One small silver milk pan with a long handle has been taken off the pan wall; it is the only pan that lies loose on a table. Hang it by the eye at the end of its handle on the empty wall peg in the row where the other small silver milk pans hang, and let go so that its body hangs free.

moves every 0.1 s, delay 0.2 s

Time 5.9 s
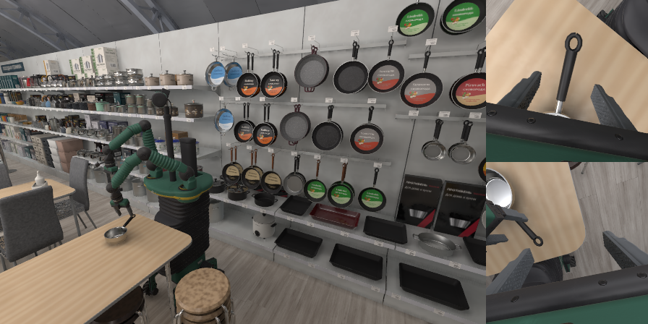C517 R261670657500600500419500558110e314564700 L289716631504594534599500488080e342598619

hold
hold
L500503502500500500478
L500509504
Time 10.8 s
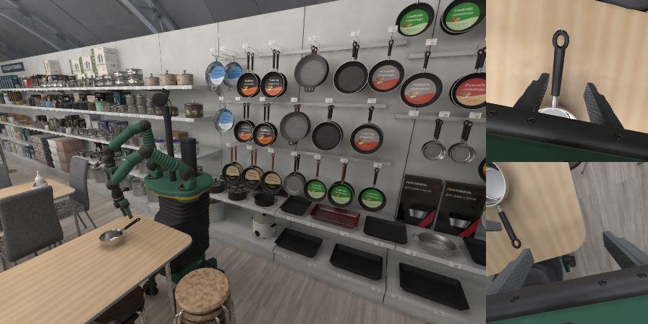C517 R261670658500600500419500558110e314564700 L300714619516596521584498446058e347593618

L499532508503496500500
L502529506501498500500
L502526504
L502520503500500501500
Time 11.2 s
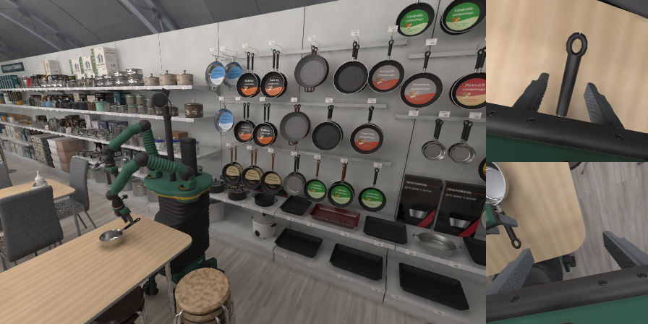C517 R261670657500600500419500558110e314564700 L298729624516594530589500454058e340606613

L502513501
L502506501
L501501500
hold
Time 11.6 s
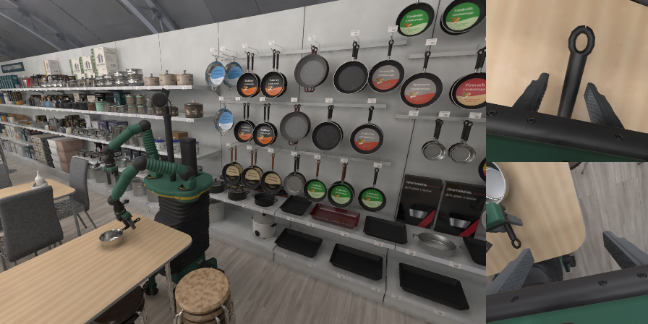C517 R261670657500600500419500558110e314564700 L299737625516594531589500454058e337612612

hold
L501498500500500500460
L501498500500500500460
L502499500500500500460
L502499501500500500460
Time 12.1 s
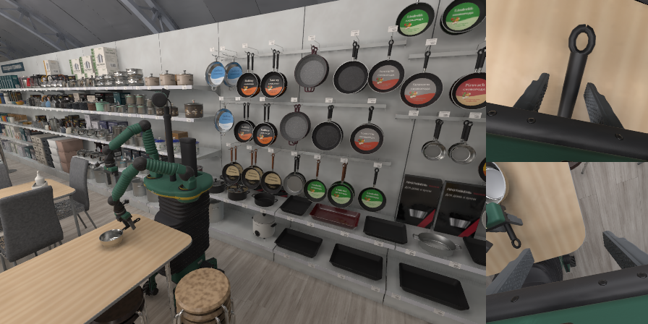C517 R261670657500600500419500558110e314564700 L299737625516594530589500454049e337612612

L501499501500500500472
hold
L501498500
L501495500
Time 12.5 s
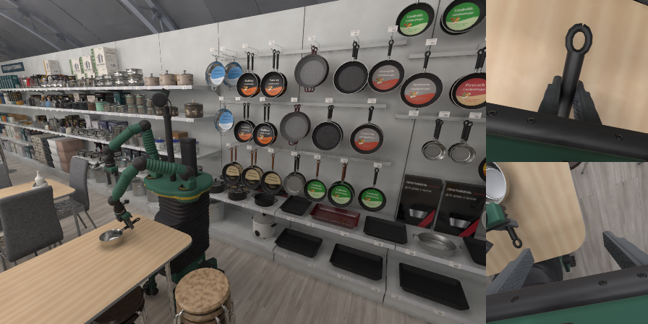C517 R261670657500600500419500558110e314564700 L299737625516594530589500454020e337612612

L501490500
L501482499
L501474499
L504468496498503501500
L506465492497506501500
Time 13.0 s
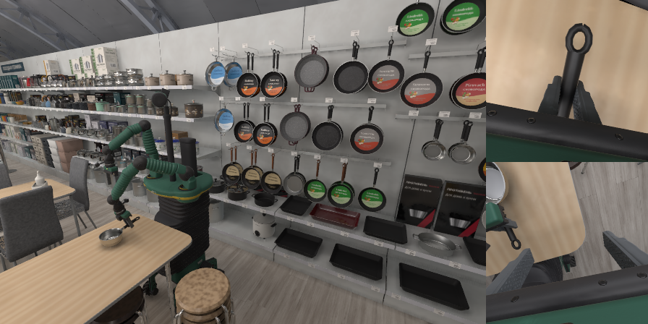C517 R260670657500600500419500558110e314564700 L299734625516594531589500454020e338610612

L510467486496510501500
L513470480495514501500
L515472476494517500500
L516472474493518500500
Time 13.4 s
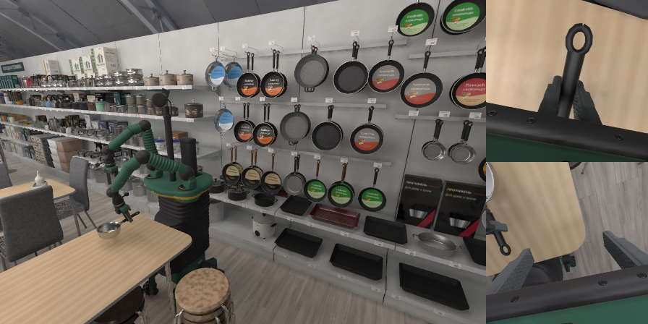C517 R261670658500600500419500558110e314564700 L301721621517595527585500447020e343600614

L517472474493518500500
L518471473493518500500
L518470472493518499500
L518469472493518497500
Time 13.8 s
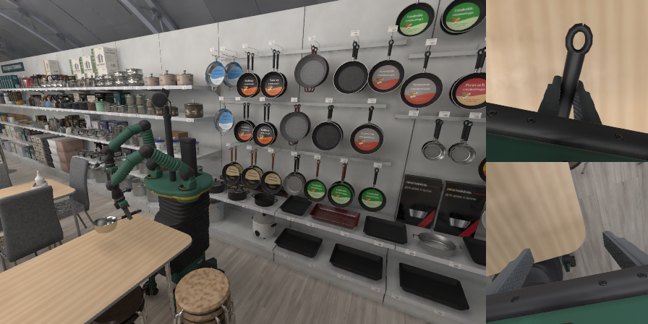C517 R261670657500600500419500558110e314564700 L307710611522596514568495427020e349592616

L518468472492518497500
L519468472492517497500
L520467472493517496500
L520466472493517494500
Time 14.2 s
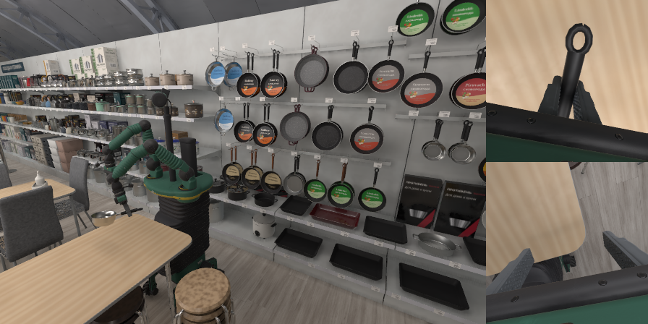C517 R261670657500600500419500558110e314564700 L314698599527596498546486412020e356584619

L520465472492516494500
L520464472492516494500
L521463472492515493500
L522462472492515492500
